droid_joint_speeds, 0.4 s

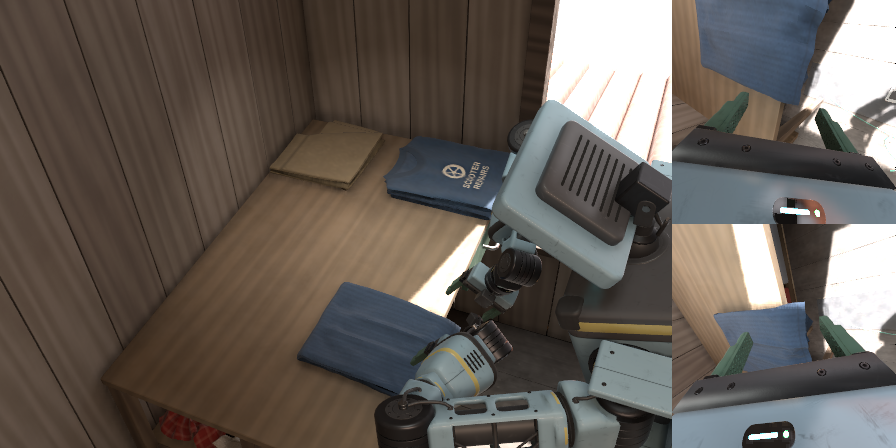R joints 112 29 -114 134 -135 88 24, 403 -120 100, 52 -9 -85, -85 1 -52, 94. L joints 110 33 -113 135 39 -80 21, 405 100 100, 53 -8 -84, -85 1 -53, 94. Torso joints 451. Base. Camera 95 997 1402, 37 -64 -67, -90 -43 -8

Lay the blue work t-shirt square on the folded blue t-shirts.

[-0.19, -0.53, -0.34, -0.09, -0.43, 0.61, 0.62, 0.15, -0.33, 0.11, -0.35, 0.17, -1.20, -0.08, 0.24, 0.15, 0.000, 0.000, 0.000, 0.000]
